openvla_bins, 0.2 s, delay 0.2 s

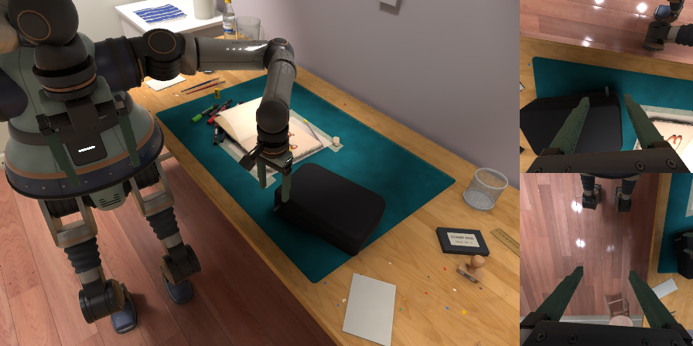R -239 -8 550, 0 73 68, 87 -34 37, 80. L 35 43 893, 4 70 71, -77 -43 47, 60. Camera 1510, 0 -73 -68

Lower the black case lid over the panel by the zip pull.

128 128 128 128 128 128 255 128 128 128 128 128 128 191
